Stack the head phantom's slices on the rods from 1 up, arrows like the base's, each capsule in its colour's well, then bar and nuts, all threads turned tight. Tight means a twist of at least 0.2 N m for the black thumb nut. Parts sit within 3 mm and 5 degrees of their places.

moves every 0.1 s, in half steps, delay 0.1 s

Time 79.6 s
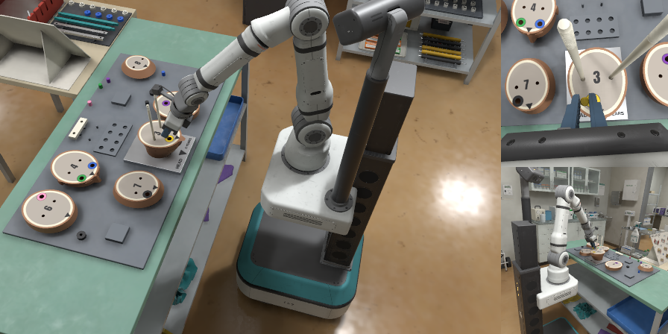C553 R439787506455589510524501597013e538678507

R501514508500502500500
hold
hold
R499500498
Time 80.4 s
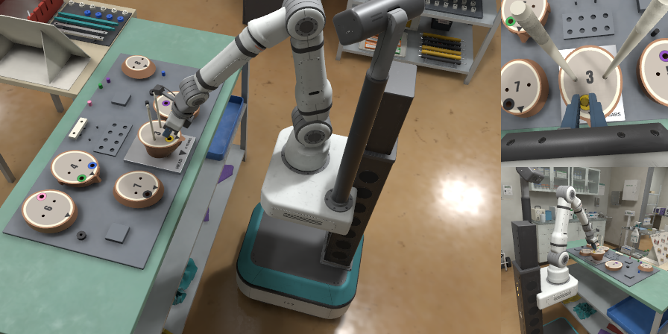C553 R439790508456589511525500597013e536678507

R502520499
R503518501
R500516500
R498508501
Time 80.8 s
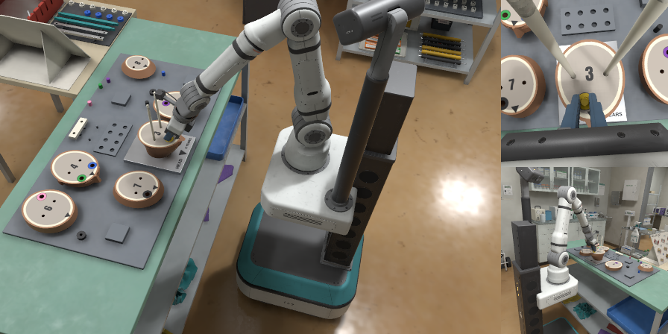C553 R440795508456589512525500597013e533679507

hold
hold
R500500500500500500510
R500500500500500500508
hold
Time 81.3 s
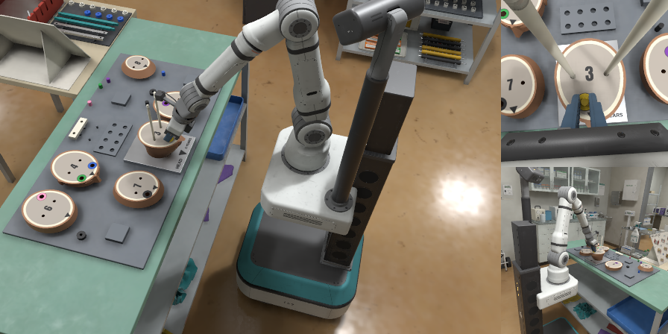C553 R439795508456589512525500597013e532679507

hold
hold
hold
R500492500
R500478500
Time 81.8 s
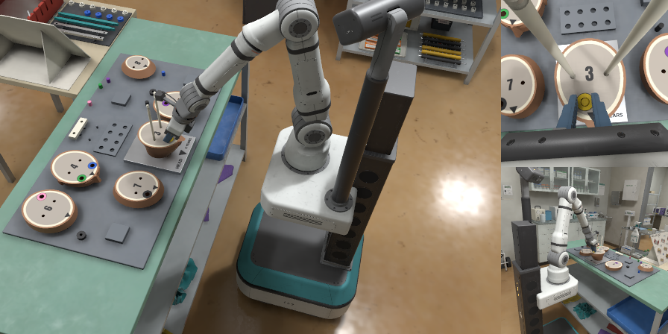C553 R439795508456589512525500597021e532679507

R499472492502500499540
R499478479506498498540
R495490457513496495540
R489504431521494494540
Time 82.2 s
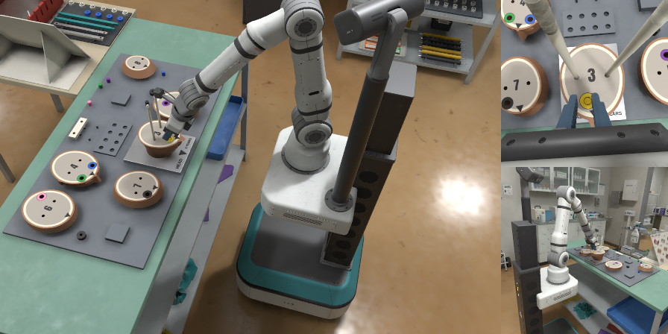C553 R439791506456589513525498597022e535678506

R479512416527494492540
R469510416533492490540
R461504425535492491500
R455500436535490491500
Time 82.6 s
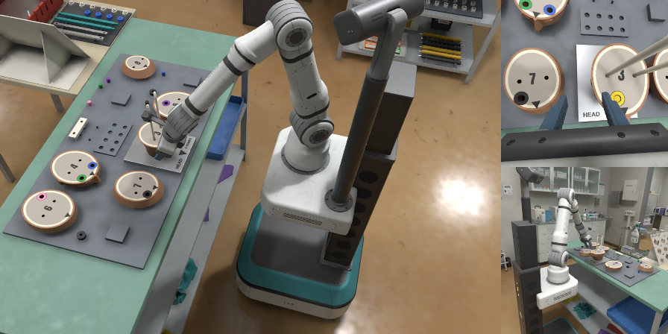C553 R435792490461587529520478595058e525681498

R449496449535490491500
R443494461538490492500
R438492472538492494500
R435490479537492495500
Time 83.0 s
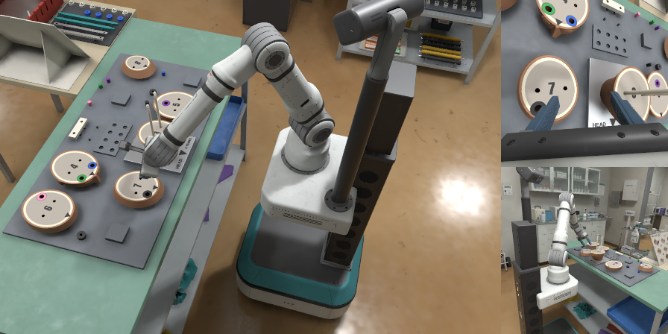C553 R424791478464579549511452587080e511689485

R431490487537490495500
R429492492537490495500
R428496495537490495500
R427498497537490497500
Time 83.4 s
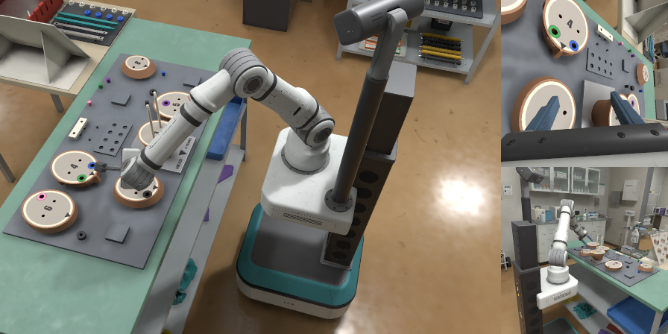C553 R410789475464565567503429571080e498700475

R427502497537490497500
R428508495538490499500
R430514494538490499500
R433520491538490499500
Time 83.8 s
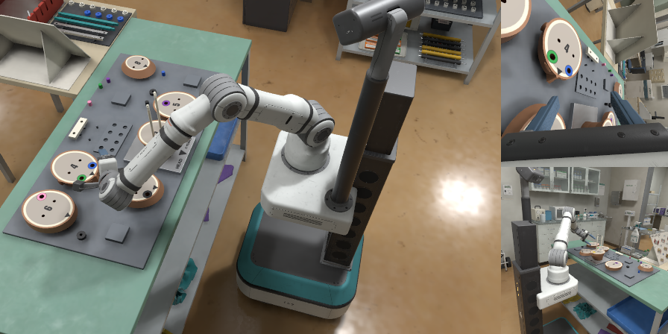C553 R394790474461546580496413549080e486715468

R435528486536490499500
R440534482534492500500
R455532483529492502500
R471524485520494501500
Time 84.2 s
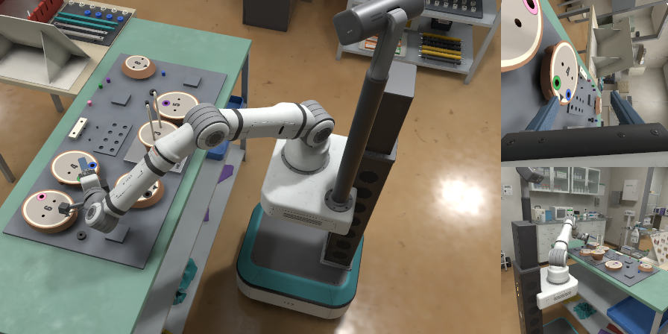C553 R380795472456524587493403524080e475735462

R486512490511496500500
R494506496504498500500
hold
hold
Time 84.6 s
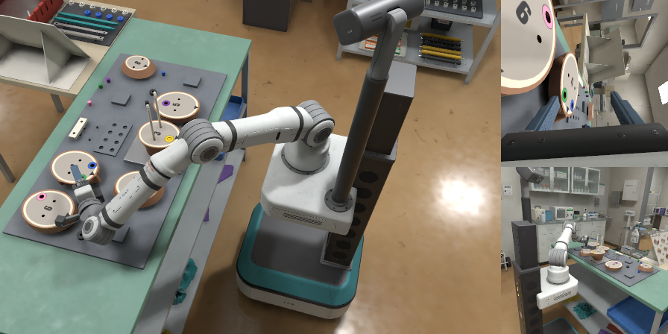C553 R376799470454516587493401514080e472744459

R501508502
R499516503
R500528504
R500532506
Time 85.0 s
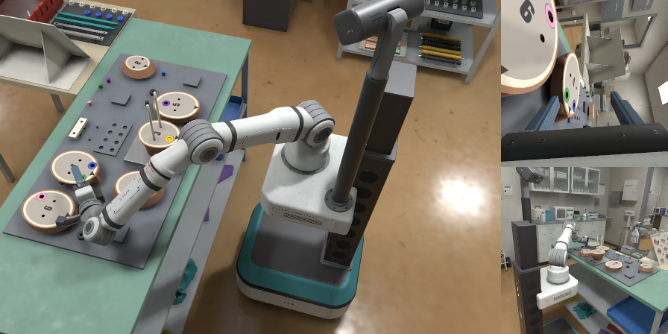C553 R376800470454516587493401514080e472745459

R500530506
R498522505
R496510508
R494502513
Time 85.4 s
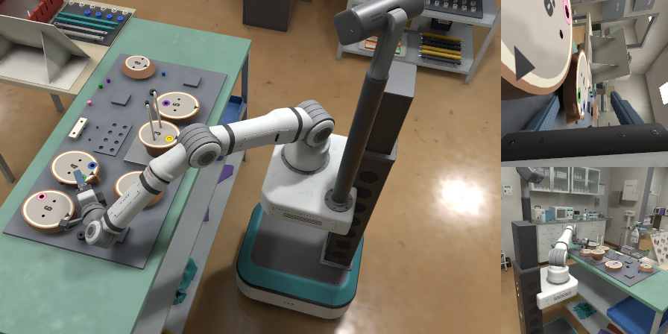C553 R375807471454516587493401514080e471749459

R491500521
R486500526
R485500529
R485500529
